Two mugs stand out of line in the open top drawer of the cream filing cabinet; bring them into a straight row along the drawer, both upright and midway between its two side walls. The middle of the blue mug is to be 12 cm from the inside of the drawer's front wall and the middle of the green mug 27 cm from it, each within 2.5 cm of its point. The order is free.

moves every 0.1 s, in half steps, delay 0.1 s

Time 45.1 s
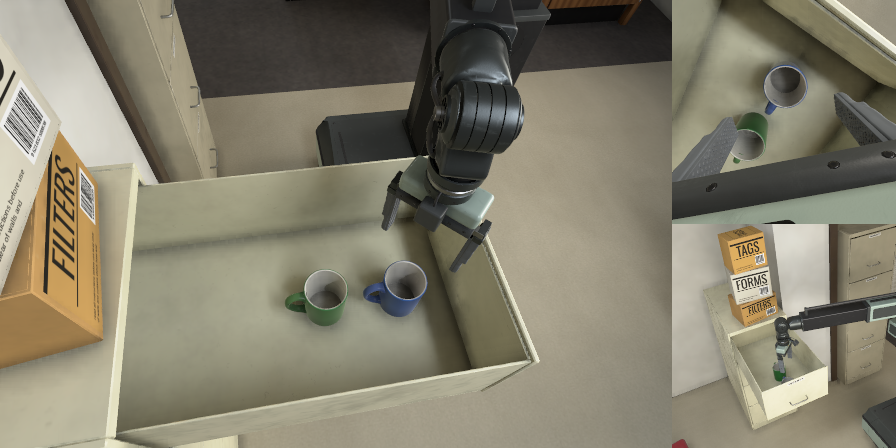C558 R542640331500600500582500443110e544573356

hold
hold
hold
hold
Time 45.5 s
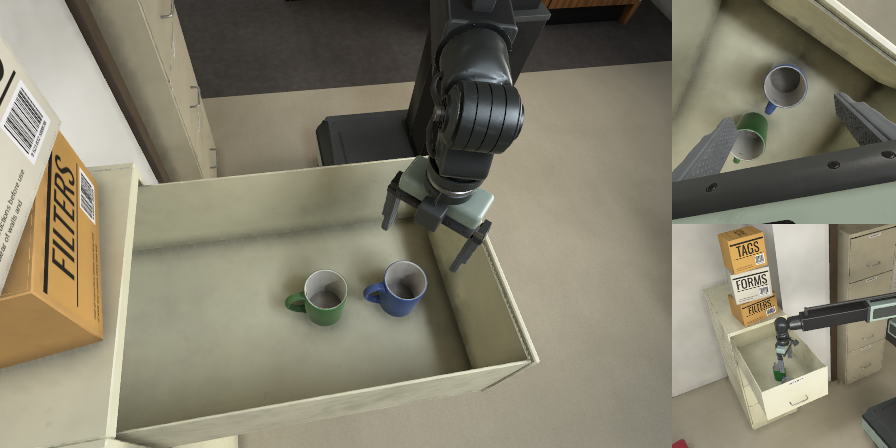C558 R542640331500600500582500443110e544573356

hold
hold
hold
hold
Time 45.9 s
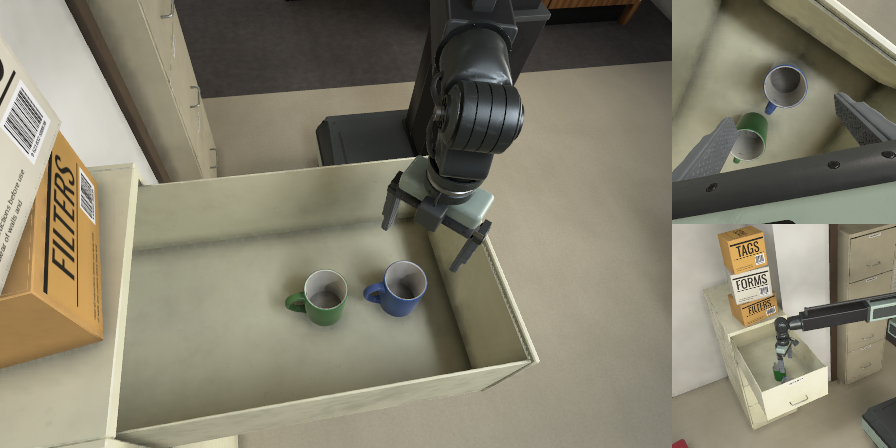C558 R542640331500600500582500443110e544573356

done
